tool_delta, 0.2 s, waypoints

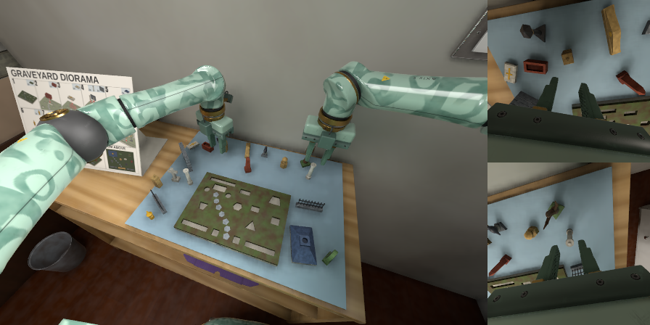R 207 379 357, -1 100 0, 94 1 -34, 33. L -87 412 443, -1 100 0, 76 1 -65, 37. Base. Camera 1281, 0 74 67, 100 0 0

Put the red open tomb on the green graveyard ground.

R500500500 L502485481500500539500
